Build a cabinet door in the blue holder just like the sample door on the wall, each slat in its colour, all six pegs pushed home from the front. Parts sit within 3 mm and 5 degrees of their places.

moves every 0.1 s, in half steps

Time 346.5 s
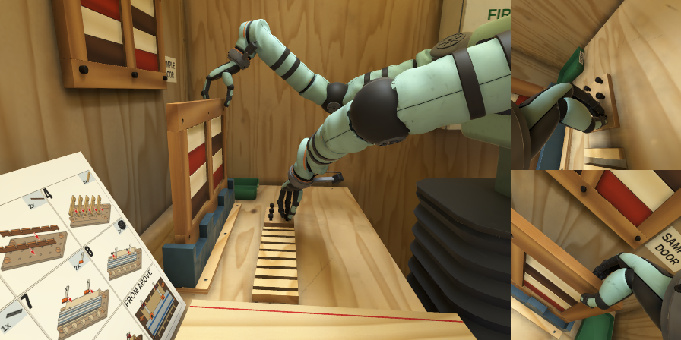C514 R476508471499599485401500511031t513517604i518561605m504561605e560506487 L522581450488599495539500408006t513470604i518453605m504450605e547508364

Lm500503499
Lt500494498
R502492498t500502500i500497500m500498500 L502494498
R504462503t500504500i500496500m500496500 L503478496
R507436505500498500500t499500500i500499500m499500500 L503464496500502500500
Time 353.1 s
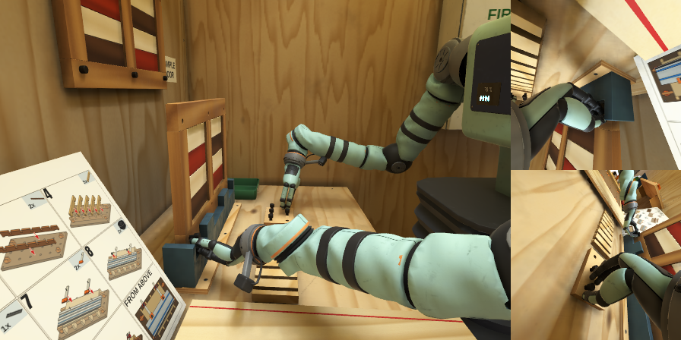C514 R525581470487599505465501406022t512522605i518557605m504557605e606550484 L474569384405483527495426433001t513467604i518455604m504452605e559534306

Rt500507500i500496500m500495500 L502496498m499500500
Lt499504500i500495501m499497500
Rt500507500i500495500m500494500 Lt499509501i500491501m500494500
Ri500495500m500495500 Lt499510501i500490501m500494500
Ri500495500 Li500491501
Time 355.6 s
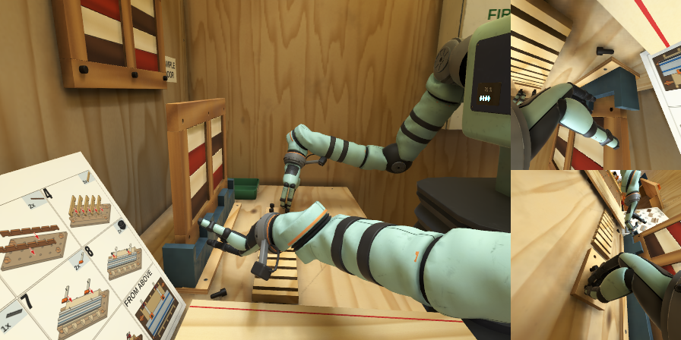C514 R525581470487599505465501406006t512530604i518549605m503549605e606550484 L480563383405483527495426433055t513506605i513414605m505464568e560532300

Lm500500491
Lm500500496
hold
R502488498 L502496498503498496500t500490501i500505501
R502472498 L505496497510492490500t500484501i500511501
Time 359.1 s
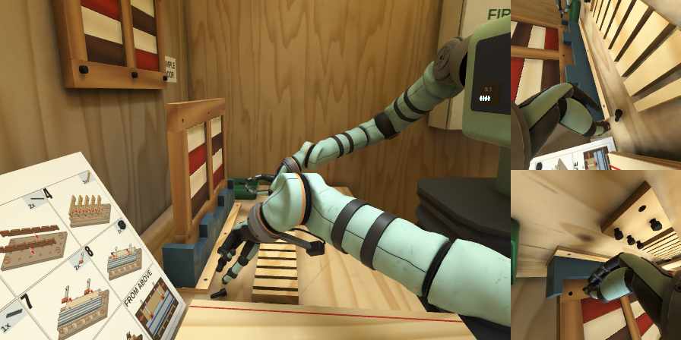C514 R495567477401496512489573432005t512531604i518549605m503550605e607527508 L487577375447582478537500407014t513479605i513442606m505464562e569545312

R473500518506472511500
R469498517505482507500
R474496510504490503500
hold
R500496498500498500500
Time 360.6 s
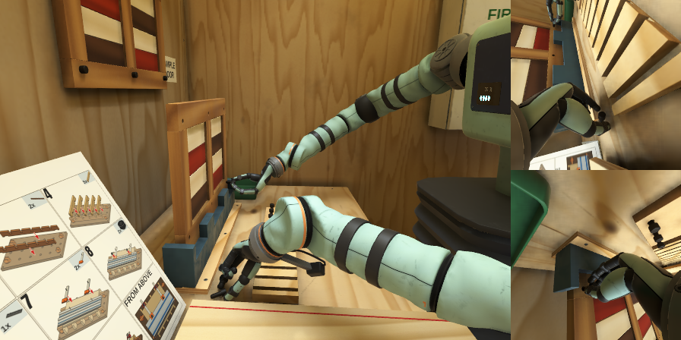C514 R485567480400492500494574433005t513531604i518548604m503550606e592514510 L488586375447582479536500407014t513479605i513442606m505464562e571546312

R486496500
R490498498500500498500t501506498i499498500m501497499
R496496497
Rt500503499
Rt500502500m500499500
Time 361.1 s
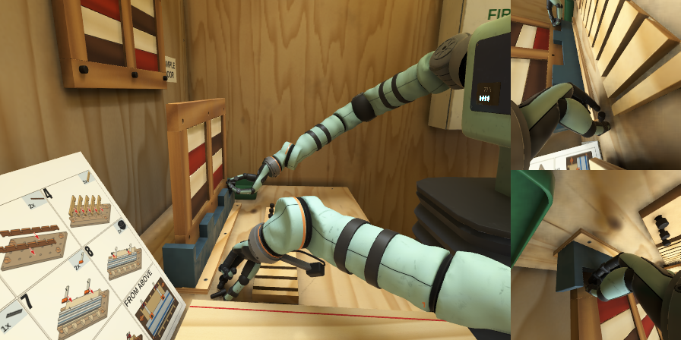C514 R483567480400493500495574433000t513535603i517548605m504547605e589513509 L487586375447582479536500407014t513479605i513442606m505464562e571546312

Rt499501500i500499500 L502498498
R500496498t499500500i501500500m500500499
Ri500500499m500500499 Lt500494500i500506500
Rt500501500i499500500m501500500
Rt501500500i499501500m500501501 Li500507500
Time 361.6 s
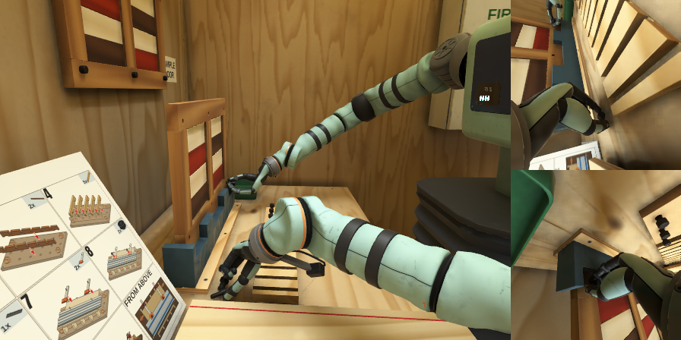C514 R483567480400493500495574433002t513533604i517549605m504548605e589513509 L487586375447582479536500407007t513475605i513447606m505464562e571546312

Rt500499499i500502500m500502500 Lt500495500i501507500
Rt500498500i500502500m500502500 Lt500495500i501507500
Rt500497500i500503500m500503500 Lt500495500i501507500
Rt500492500i500506500m500506500 Lt501496499i501506498
Rt500492500i501504500 L500498498t501494498i501508497m500500498
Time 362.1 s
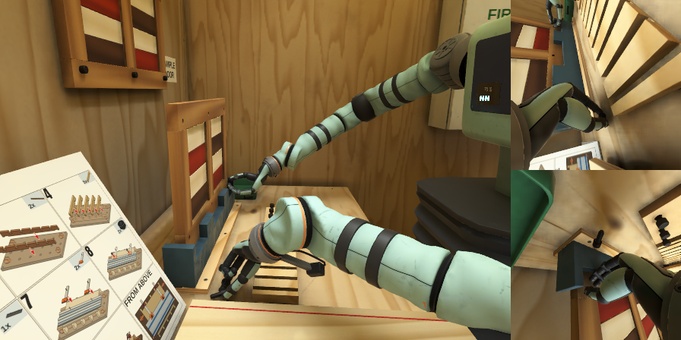C514 R483567480400493500495574433010t513530604i517553605m504552605e589513509 L487586375447582480536500407003t512473605i513451607m505463562e571546312

Rt500494501 Lt501495498i501505498m500500497
hold
R507496497 Lm500500497
R513496498t500499500
R516494499 L502496498
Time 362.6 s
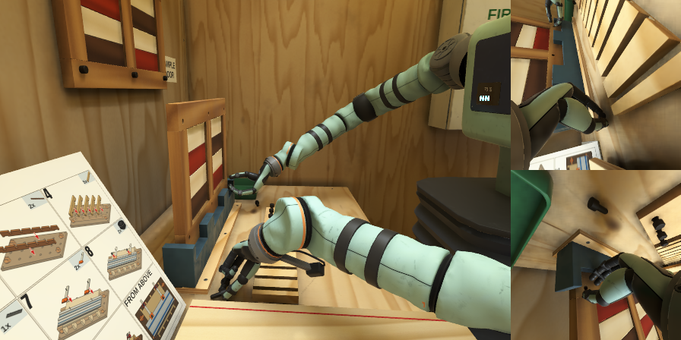C514 R484567480400493500495574433019t513523605i518555605m504556605e590513510 L487586375447582480536500407003t513473605i513451606m505463558e571546312

R518490499
R516482501
R510476502
R502478502
R496488501
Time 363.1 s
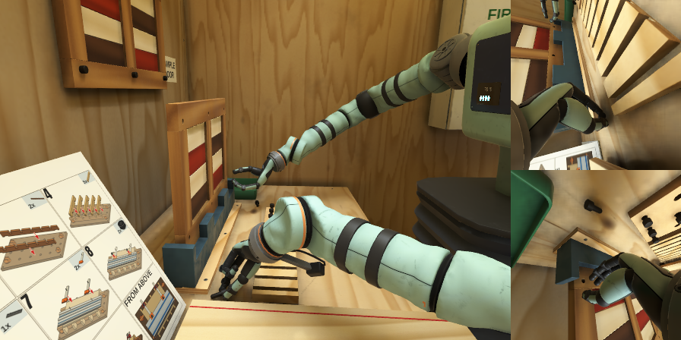C514 R486563481400493500495574433020t513523604i518555605m504556605e593511512 L487586375447582479536500407003t513473605i514451606m505463558e571546312

R494494499
R492496499
R492496499
R494496499
R496496499
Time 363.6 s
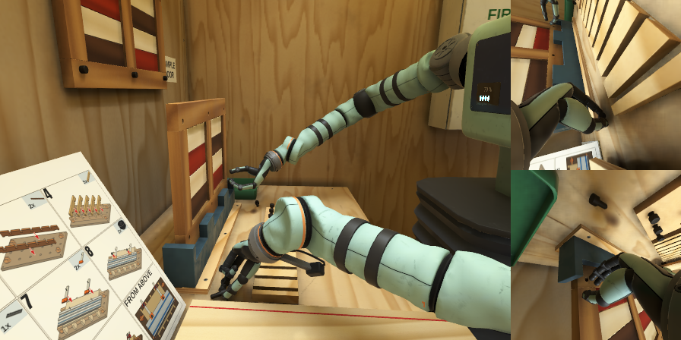C514 R484563481400493500495574433020t513523604i518555605m504556605e590510512 L487586375447582479536500407003t513473605i514451606m505463558e571546312

hold
R502496498
R509496497
R513496496
R515496496
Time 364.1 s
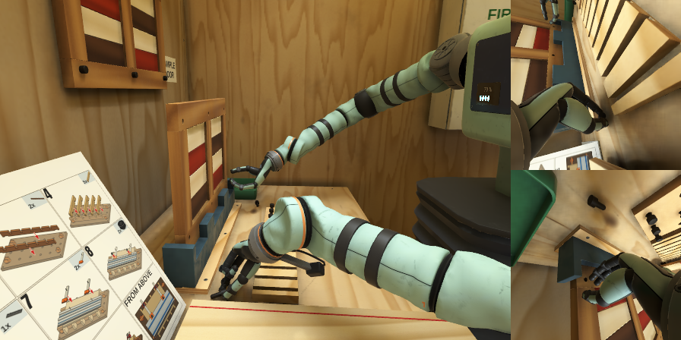C514 R485563481400493500495574433020t513523604i518555605m504556605e591510512 L487586375447582479536500407003t513473605i514451606m505463558e571546312

R515498496
hold
hold
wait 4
R503496496
hold
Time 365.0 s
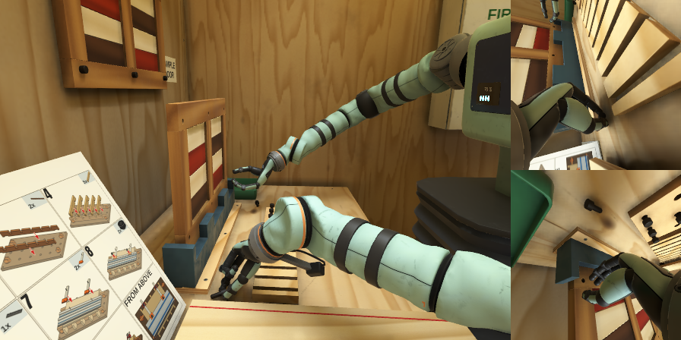C514 R486563481400493500495574433020t513523604i518555605m504556605e593511512 L487586375447582479536500407003t513473605i514451606m505463558e571546312

hold
R523498494498504500500t500499500i500502500m500501500 L502480498
R543498487497508495500 L502464500
R540498482495516491500 L501462504496502501500
R526500478492526486500e542564481 L499466508489502502500
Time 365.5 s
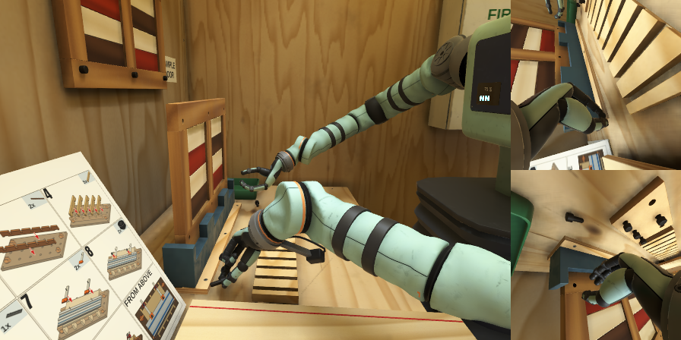C514 R493563479400499509493573432022t513522604i518557605m504556605e600516513 L487580376446581478536498407003t513473605i514451606m505463558e570545312

R520498477491532484500e536576468 L499470516479506503500
R520496479491534484500e528570464 L500474522471510503500
R519494481489534484500e519560463 L502476525467512503500
R517494481486532485500e509552461 L502474523467516503500
R517492481484532485500e502544462 L504474523469520501500
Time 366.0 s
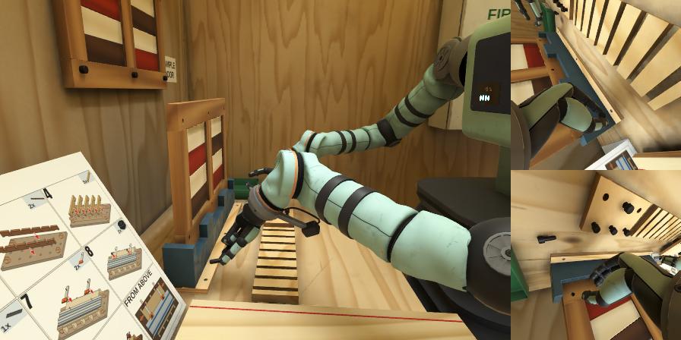C514 R498564474409517538482566427022t513522604i518557605m504557605e607533504 L487573382440571464525473407003t513473605i514451606m505463558e563541319

R517490481482532485500e496538463 L503478521472522497500
R517488483482530487500 L499478516476526496500
R515488484480530486500 L494478513480530497500
R515488484478528484500 L488476508482532497500
R515486486476526484500 L483478505485530495500
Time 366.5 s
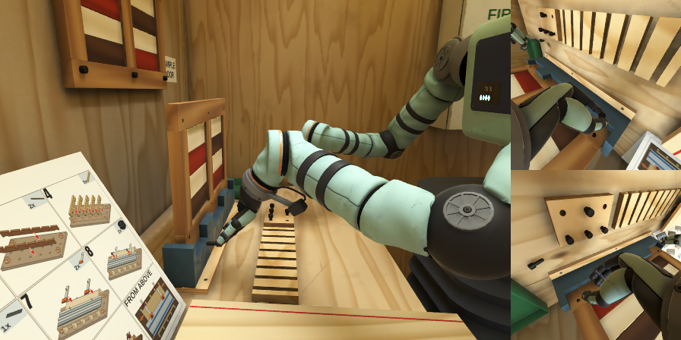C514 R503562471426538555470555422022t513522604i518557605m504557605e606541496 L485568386432565466499453412003t513473605i514451606m505463558e555534322

R514486488474524485500 L475484502490522496500
R515488492474520485500 L471488501494514499500
R515490494472518483500 L482492501
R513490496471516481500 L496494499500502500500
R513492496471514481500
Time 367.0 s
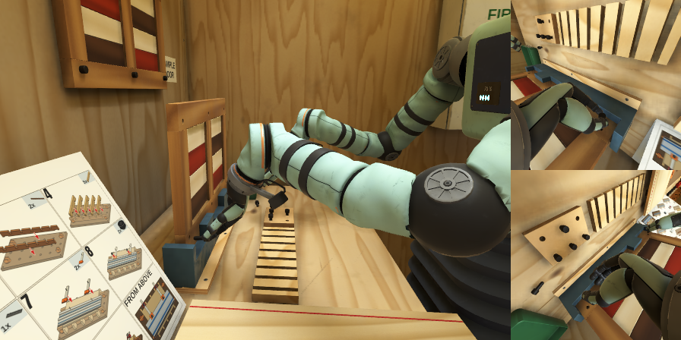C514 R507561470445564553463539416022t513522604i518557605m504557605e603542493 L480566387430565470490450414003t513473605i514451606m505463558e550529324

R513494498468512482500
R512496500469508481500e489496502
R510500502469506479500
R510504504469506479500
R509504506469504479500
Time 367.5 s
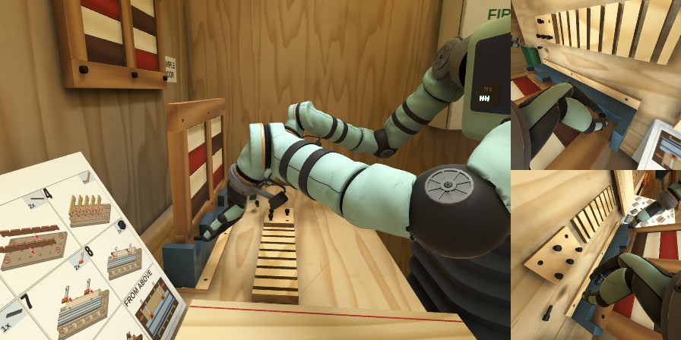C514 R511562470463586534462520409022t513522604i518557605m504557605e600540495 L480566387430565470490450414003t513473605i514451606m505463558e550529324

R509508506469502477500
R509512506469500477500
R507516505472500475500
R507520505474500475500
R507526505481498483500
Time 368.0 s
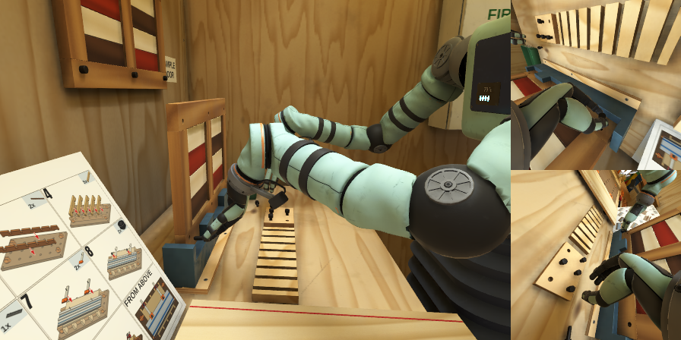C514 R513567471483598511465504407022t513522604i518557605m504557605e597536497 L480566387430565470490450414003t513473605i514451606m505463558e550529324

R504528503488498490500 Lt502495499
R504518499
hold
R502498498
hold
R500498498
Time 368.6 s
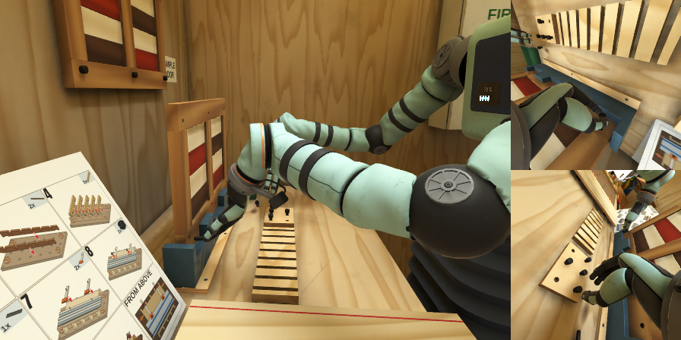C514 R514572471487599505465501406022t513522604i518557605m504557605e596537496 L480566387430565470490450414003t514473605i514451606m505463558e550529324

R500510498 L498496498500506500500
R502522498 L494496497500512502500
R502528498500502498500 L494496497500510502500
R502526498 L494496499
R502520498502500500500 L494498499
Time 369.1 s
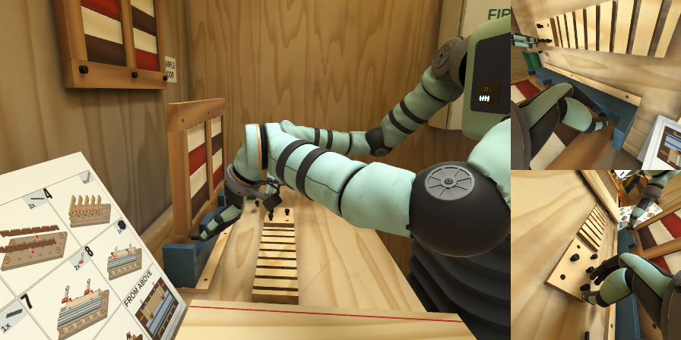C514 R513578471488599505465501406022t513522604i518557605m504557605e596539494 L478566387428564474485449415003t514473605i514451606m505463558e549528323

R500514498 L496496499t499495498
R500506498e498508487 L496496499
L496498499
R502496498
hold
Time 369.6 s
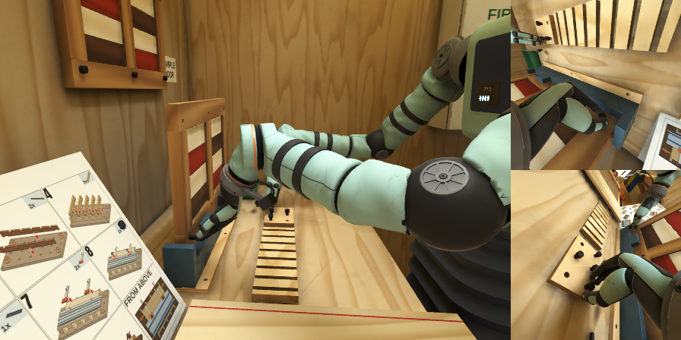C514 R513581471488599506465501406022t513522604i518557605m504557605e596540492 L476566387428564474485449415003t513473604i514451606m505463558e549527324

hold
hold
L500496498
L498496498
L498498498
L498498498
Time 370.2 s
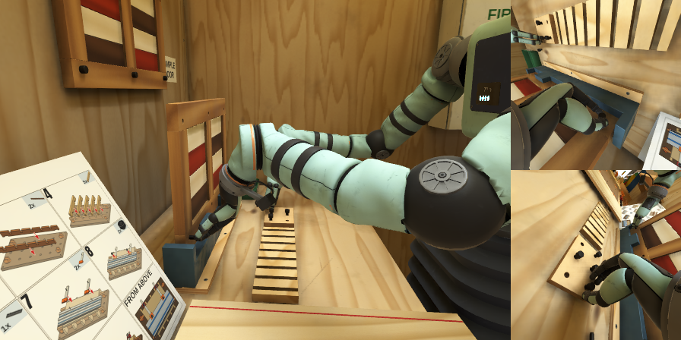C514 R513581471488599506465501406022t513522604i518557605m504557605e597540492 L476566387428564474485449415003t513473604i514451606m505463558e549527324

hold
hold
hold
L498496500
L494496499
L494496499
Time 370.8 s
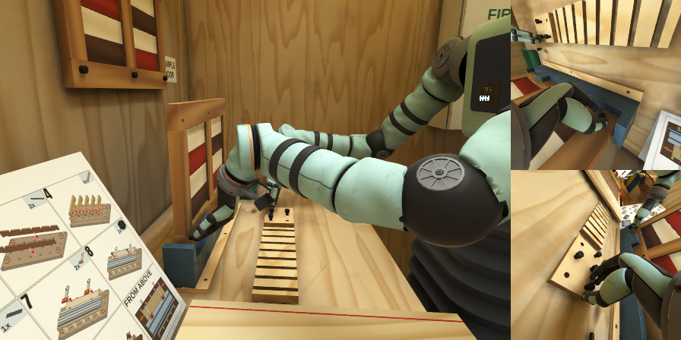C514 R513581471488599506465501406022t513522604i518557605m504557605e597540492 L475566387428564474485449415003t513473604i514451606m505463558e548526325

L496496499
L498496498
hold
hold
L502498498
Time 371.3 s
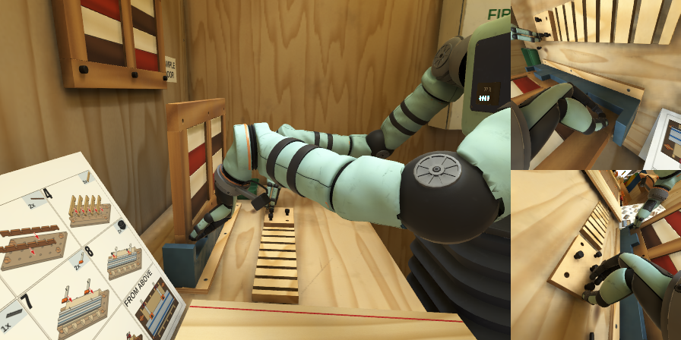C514 R513581471488599506465501406022t513522604i518557605m504557605e597540492 L474566387428564474485449415003t513473604i514451606m505463558e548526325

Rt500503500i500499500m500497500 Lt501497500i500504499
Rt500505500i500493500m500495500 Lt500499500i500501500
Rt500505500i500492500 Lt500501500i500499500
Rt500505500i500496500m500495500 Li500499500
Rt500503500i500498500m500498500 Lt500502500i500498500
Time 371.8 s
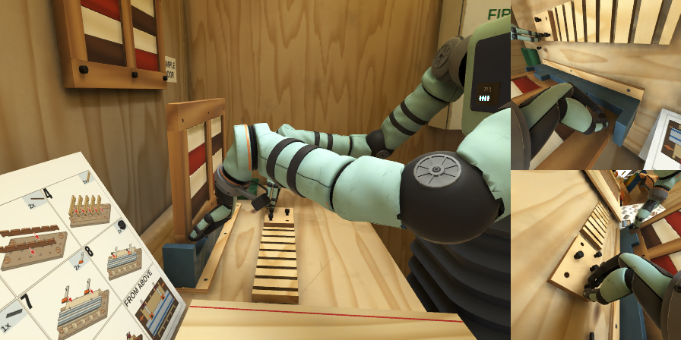C514 R513581471488599506465501406011t513527605i518550605m504551605e597540492 L474566387428564474485449415005t513474605i513450606m505463558e548526326

Rt500504499i500498500 Lt500502500i500497500
Rt500508498i499495499m500497499 Lt500505500i500494500m500500501
Lt500503500i500494499m500500502
Rt500505499 Lt500501500i499496499m500501503
Rt501505498m500497499 Lt500499500
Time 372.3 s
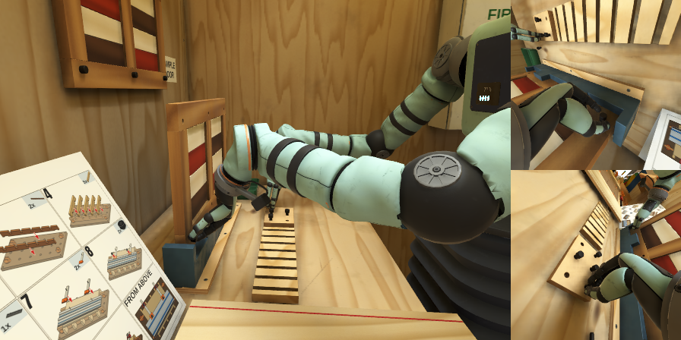C514 R513581471488599506465501406006t513530604i517549605m504550605e597540492 L474566387428564474485449415011t513478605i513444605m505464560e548526326

Ri500496499 Li499500500m500500502
Rt500506498 L507496497
L513496496m500499501
L516494491m500500501
L515492486m500500501
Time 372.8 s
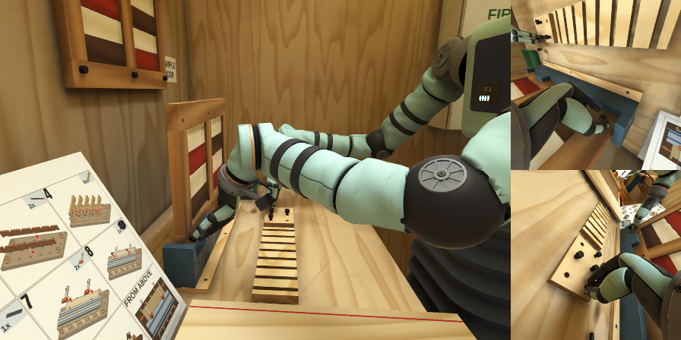C514 R513581471488599506465501406006t513530604i518548605m503549605e597540492 L476565386428564474485449415011t513477605i512444605m505464562e549527324

L509490481
L502488478
L494490485
L491494494
L490496500
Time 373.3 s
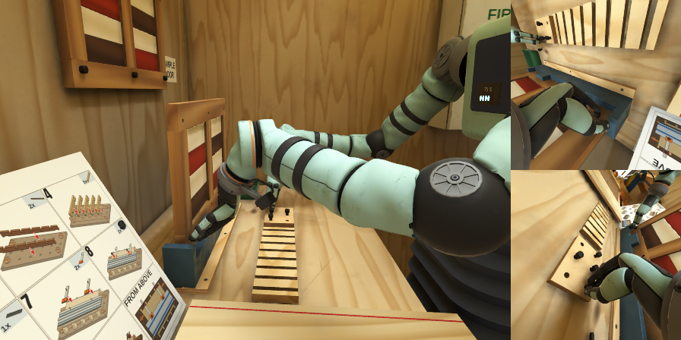C514 R513581471488599506465501406006t513530604i518548605m503549605e597540492 L475564383428564474485449415011t513477605i512444605m505464562e549527321

L492498501
L496498499
hold
L500498498
L505498497
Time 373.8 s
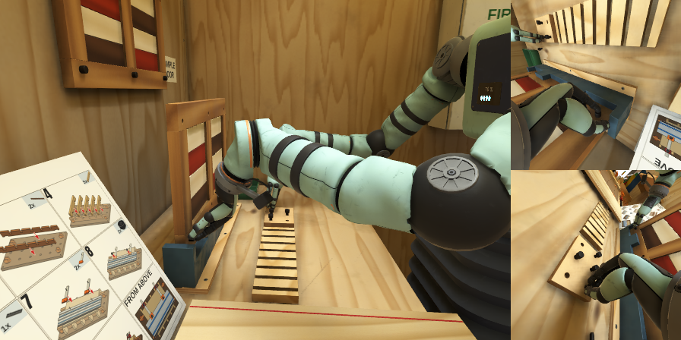C514 R514581471488599506465501406006t513530604i518548605m503549605e596540492 L475564383428565474485449415010t513477605i513445605m505464562e548526322

L511498498
L515496496
L513496496
hold
hold
